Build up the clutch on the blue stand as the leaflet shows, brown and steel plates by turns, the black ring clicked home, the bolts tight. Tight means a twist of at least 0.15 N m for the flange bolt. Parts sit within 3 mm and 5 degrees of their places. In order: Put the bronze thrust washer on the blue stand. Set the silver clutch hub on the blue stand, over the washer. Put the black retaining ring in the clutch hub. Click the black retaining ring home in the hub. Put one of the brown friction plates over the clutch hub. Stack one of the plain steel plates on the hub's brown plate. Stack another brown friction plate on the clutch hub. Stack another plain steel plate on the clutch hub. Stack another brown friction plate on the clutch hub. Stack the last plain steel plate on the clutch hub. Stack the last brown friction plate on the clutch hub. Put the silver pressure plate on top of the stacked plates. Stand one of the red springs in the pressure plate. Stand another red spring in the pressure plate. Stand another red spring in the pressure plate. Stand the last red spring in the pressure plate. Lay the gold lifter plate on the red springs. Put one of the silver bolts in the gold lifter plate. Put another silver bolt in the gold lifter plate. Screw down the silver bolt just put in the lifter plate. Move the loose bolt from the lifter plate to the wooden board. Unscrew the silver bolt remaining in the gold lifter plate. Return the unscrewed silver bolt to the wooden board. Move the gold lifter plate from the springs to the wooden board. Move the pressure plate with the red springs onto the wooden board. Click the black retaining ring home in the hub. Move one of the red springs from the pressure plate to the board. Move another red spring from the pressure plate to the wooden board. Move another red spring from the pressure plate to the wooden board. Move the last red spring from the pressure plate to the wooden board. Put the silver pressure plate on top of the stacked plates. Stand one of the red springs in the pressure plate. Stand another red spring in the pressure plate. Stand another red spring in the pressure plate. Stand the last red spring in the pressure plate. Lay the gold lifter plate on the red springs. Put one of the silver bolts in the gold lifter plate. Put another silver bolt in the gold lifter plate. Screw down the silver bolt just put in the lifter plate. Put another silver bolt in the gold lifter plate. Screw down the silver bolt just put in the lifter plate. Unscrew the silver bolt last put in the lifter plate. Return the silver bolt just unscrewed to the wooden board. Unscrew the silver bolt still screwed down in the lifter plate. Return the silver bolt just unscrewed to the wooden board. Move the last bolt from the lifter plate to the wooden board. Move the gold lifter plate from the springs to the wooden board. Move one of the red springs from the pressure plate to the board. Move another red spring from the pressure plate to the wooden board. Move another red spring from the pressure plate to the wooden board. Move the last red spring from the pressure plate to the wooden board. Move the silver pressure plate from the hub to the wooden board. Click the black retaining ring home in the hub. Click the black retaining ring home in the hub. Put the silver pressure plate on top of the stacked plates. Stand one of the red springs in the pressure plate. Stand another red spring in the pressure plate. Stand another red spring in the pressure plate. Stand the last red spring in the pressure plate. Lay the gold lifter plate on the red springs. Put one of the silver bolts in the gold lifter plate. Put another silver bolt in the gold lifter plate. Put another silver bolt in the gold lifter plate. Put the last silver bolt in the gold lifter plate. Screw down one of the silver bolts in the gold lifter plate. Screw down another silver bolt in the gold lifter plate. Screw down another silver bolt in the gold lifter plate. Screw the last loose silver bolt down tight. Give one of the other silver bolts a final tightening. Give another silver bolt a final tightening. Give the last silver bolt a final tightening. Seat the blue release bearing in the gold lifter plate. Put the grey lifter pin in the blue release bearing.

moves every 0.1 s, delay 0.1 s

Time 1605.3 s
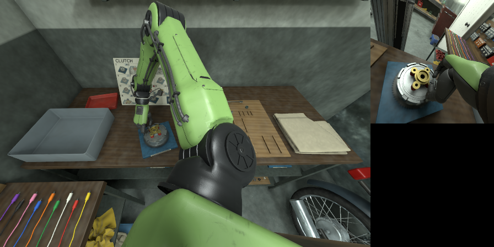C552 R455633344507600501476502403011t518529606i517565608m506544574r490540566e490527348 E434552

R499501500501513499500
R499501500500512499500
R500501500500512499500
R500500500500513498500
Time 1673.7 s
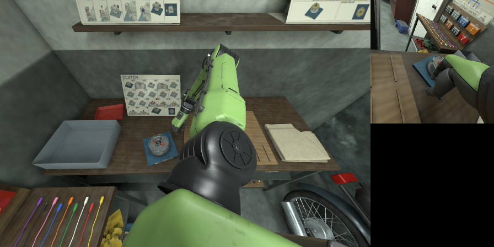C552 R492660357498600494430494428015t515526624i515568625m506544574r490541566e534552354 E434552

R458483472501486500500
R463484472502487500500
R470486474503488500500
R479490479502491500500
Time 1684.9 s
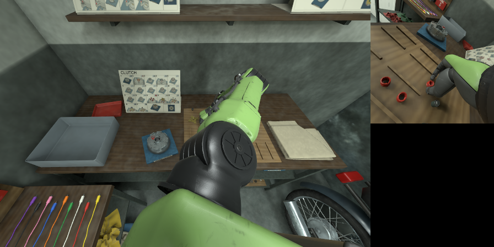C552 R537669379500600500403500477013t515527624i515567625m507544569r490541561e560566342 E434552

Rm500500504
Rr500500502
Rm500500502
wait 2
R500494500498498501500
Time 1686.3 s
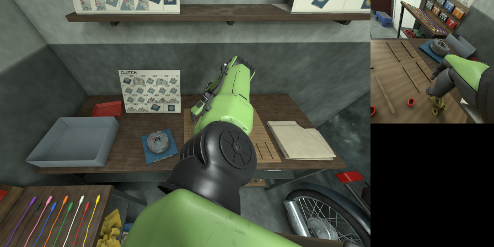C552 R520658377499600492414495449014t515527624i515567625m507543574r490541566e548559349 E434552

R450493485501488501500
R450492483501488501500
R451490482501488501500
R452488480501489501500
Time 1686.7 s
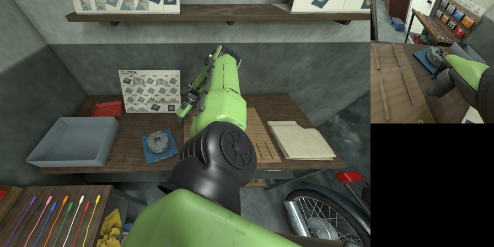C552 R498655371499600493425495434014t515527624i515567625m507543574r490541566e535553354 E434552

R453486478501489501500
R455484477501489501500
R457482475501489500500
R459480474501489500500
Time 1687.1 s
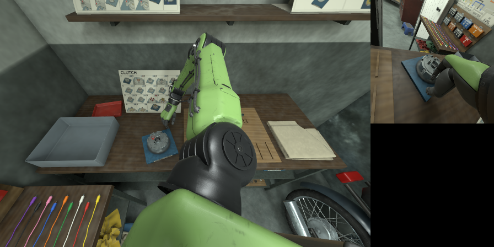C552 R478649361500600495437496422014t515527624i515567625m507543574r490541566e522545355 E434552

R461478473502490501500
R465478474502491501500
R471478476502491501500
R479482481501493501500
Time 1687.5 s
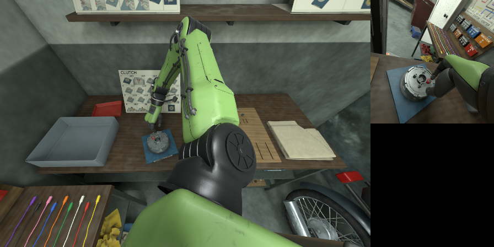C552 R462640350500600498450499413014t515527624i515567625m507543574r490541566e509535354 E434552

R486487486501496500500
R492492492500497500500
R496495495
R498498498500499501500
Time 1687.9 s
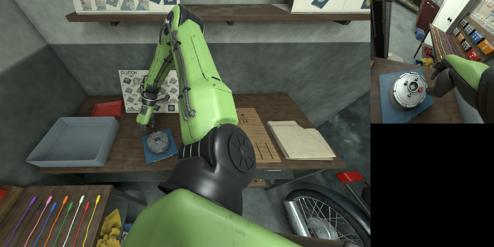C552 R456635345500600500456500410014t515527624i515567625m507543574r490541566e502529352 E434552

R499499499
R500500500500500500500
R500500500
hold
R500505500e500505500
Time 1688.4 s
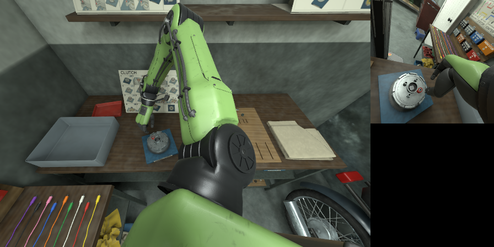C552 R456635345500600500456500410014t515527624i515567625m507543574r490541566e502528352 E434552

R500513500e500514500
R500521500e500520500
R499525500e500523500
R499525500e500523500
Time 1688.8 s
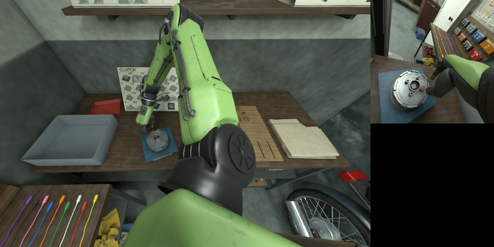C552 R456635345500600500456500410014t515527624i515567625m507543574r490541566e502527352 E434552

R499522500e500522500
R499515500e501517500
hold
hold
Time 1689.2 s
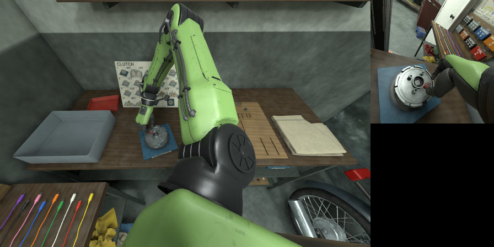C552 R456634345500600500456500410014t515527624i515567625m507543574r490541566e502528351 E434552

hold
hold
hold
hold
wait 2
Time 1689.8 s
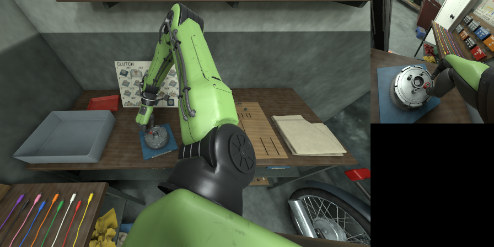C552 R456634345500600500456500410014t515527624i515567625m507543574r490541566e502528352 E434552

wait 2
R500502500
R500508499e500508500
R500513499e500514500
R500513500e500514500
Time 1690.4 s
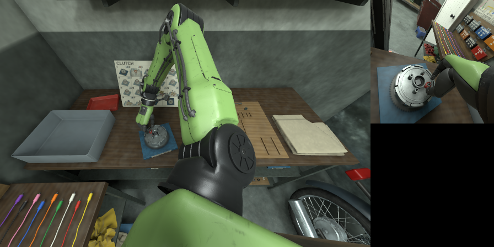C552 R456635344500600500456500410014t515527624i515567625m507543574r490541566e502528352 E434552

R499508501e500508500
R499502500
hold
hold
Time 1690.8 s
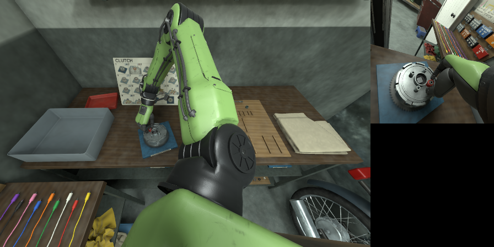C552 R456634345500600500456500410014t515527624i515567625m507543574r490541566e502528351 E434552

hold
Rt500502500i500497500
Rt500505500i500495500
Ri500495500
Rt500504500i501494500
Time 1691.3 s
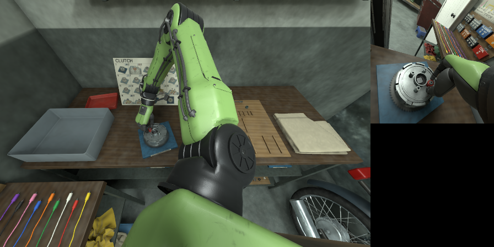C552 R456634345500600500456500410009t515529624i515564626m507543574r490541566e502528351 E434552

Rt500504500i501494500
Rt500504500i501494500
Rt500502499i500497499
Rt501505498i501494497m500500497r500500498
Rr500500497
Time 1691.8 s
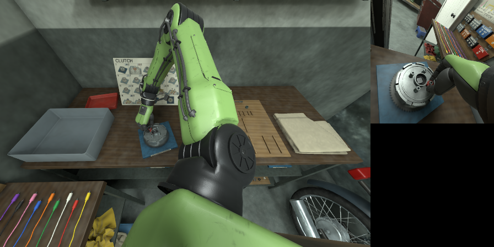C552 R456634345500600500456500410005t515532625i516560626m507543574r490541566e502528352 E434552

Rt501508498i501493498m500500497
Rm500500497r500500497
hold
Rt500506499m500500497r500500497
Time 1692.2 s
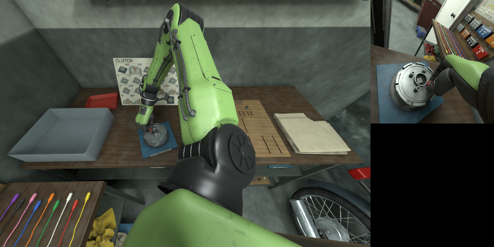C552 R456634345500600500456500410004t515532624i516560625m507544571r490541562e502528351 E434552

hold
R500496500m500500497r500501498e500496500
R500489500e500489500
R501484500e500484500
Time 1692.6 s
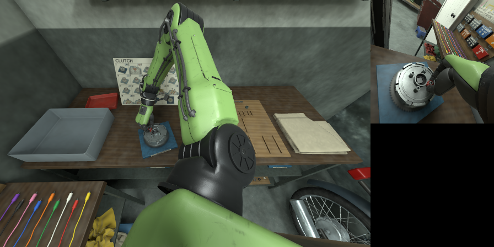C552 R456634345500600500456500410004t515532624i516559626m507544568r490541559e502528351 E434552

R501484499e500484500
R501490499e500491500
R500497500
hold
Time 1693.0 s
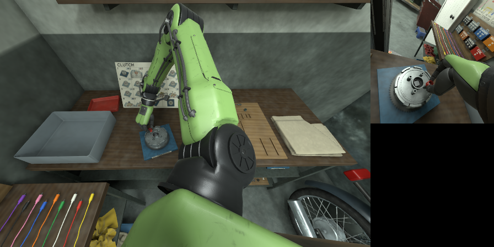C552 R456635345500600500456500410004t515532624i516559626m507544566r490542559e502528352 E434552

hold
hold
hold
hold
hold
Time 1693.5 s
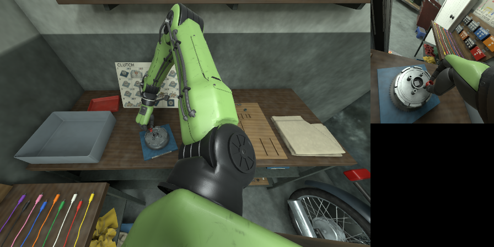C552 R456635345500600500456500410004t515532625i516559626m507544566r490542559e502528352 E434552

hold
R500495502498502500500
R501491506496504500500
R506493520496507500500
R512497535496509500500
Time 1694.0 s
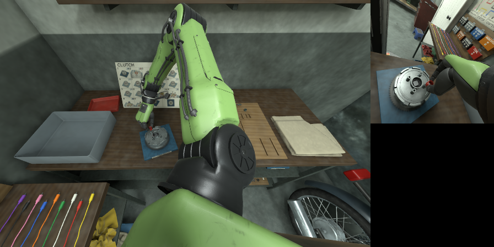C552 R457632347500600496453497412004t515532624i516559626m507544566r490542559e504528352 E434552

R519503542498510500500
R525510541500511500500
R530514537500511500500
R533516534501511499500
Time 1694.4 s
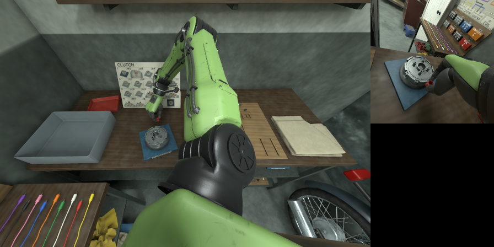C552 R466635364498600494439494421004t515532625i516559625m507544566r490542559e513535354 E434552

R535516532501511499500
R537514530501511500500
R540512528501511500500
R542509526501510499500
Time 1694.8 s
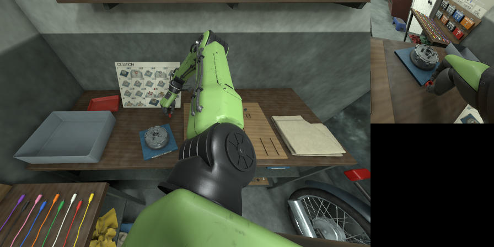C552 R482640378497600495427495432004t515532625i516559625m507544566r490542559e523543355 E434552

R544507524501510499500
R545506522501511499500
R546505519501511498500
R547504516500511498500
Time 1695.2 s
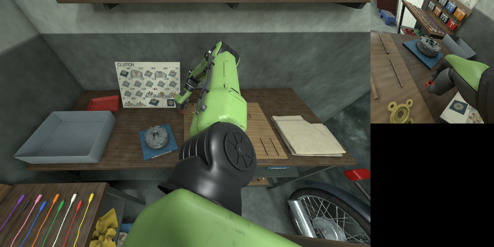C552 R501643388497600496417496445004t515532625i516559625m507544566r490542559e534550354 E434552

R548506512500511499500
R547509509501511499500
R543512506501510499500
R536513502502509499500
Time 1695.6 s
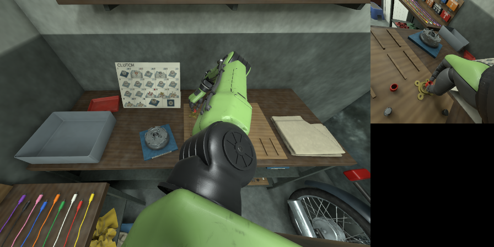C552 R522647393498600497409497459004t515532625i516559625m507544566r490542559e544556351 E434552

R527512500502507499500
R518509498502505499500
R511507498501503499500
R506504499500502499500
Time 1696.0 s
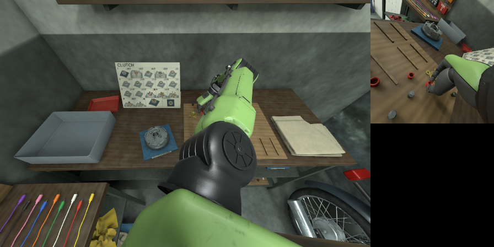C552 R532652393499600500405499468004t515532625i516559625m507544566r490542559e551561348 E434552

R503502500t502507498i501494499
hold
hold
R499500500500500500500
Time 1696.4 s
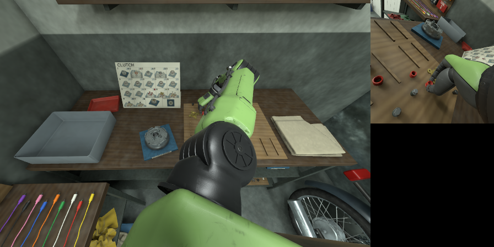C552 R534652392500600500405500470004t516533624i516560626m507544566r490542559e552561347 E434552

hold
hold
R500500500
Rt499506499i501493498
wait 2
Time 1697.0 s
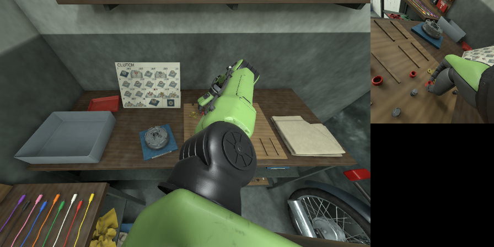C552 R534653393500600500405500470004t516533624i516560626m507544566r490542559e552561347 E434552

hold
R500501500
R500502500
R500503500
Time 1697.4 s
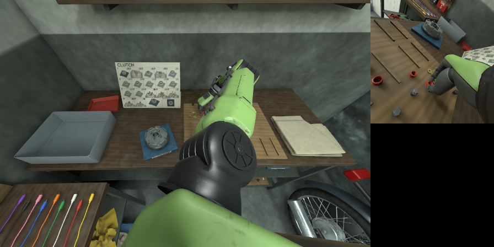C552 R534652393500600500405500470004t515532625i516560626m507544566r490542559e552561347 E434552

R500503500
R500504500e500504500
R500504500e500504500
R500503500e500504500
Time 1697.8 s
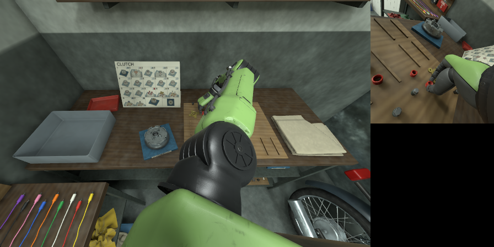C552 R534652393500600500405500470004t515532625i516560626m507544566r490542559e552561347 E434552

R499502500t502507498e500502500
R499503500
hold
hold
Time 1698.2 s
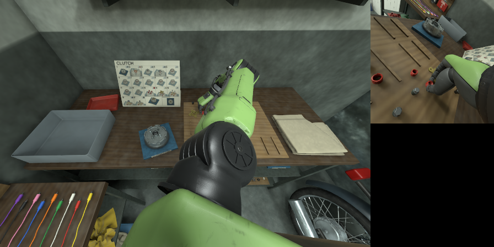C552 R534652393500600500405500470004t515532625i516559626m507544566r490542559e552561348 E434552

R500500500
hold
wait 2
R500500500
hold
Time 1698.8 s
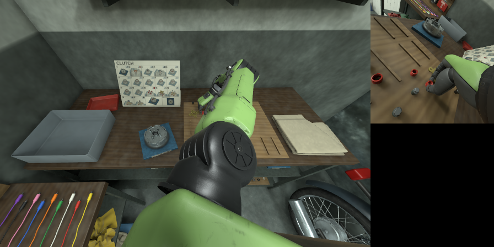C552 R534652393500600500405500470004t516532625i516559626m507544566r490542559e552561348 E434552

hold
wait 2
Rt500504499i500497499
Rt501500500i500499500
Rt500498500i500501500
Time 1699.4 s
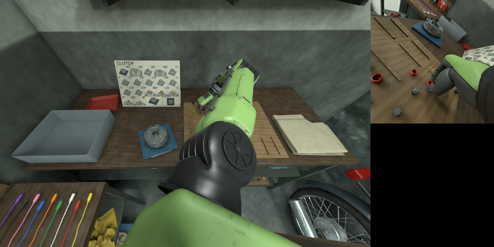C552 R534652393500600500405500470005t516532625i516560626m507544566r490542559e552561348 E434552

Rt500497500i500503500
Rt500496500i500504500
Rt500494500i500508500m500500502r500499502
Rt499497500i499506500m500499503r500499504
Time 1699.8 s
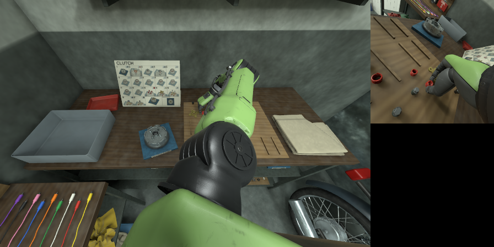C552 R534652393500600500405500470010t516528625i516563626m507544566r490542559e552561347 E434552

Ri499503499m500498504r500499505
Rm499499504r500500505
hold
Rm500500502
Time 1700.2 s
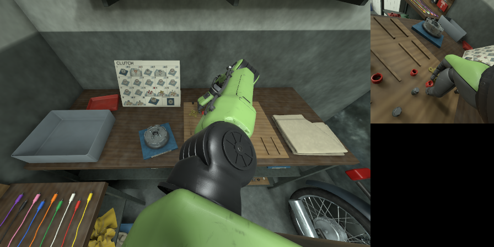C552 R534652393500600500405500470014t515526625i515567625m506542571r490540565e552561347 E434552

Rm500501502
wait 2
R500497500m500501501
R500491500e500491500
R499482499e500483500
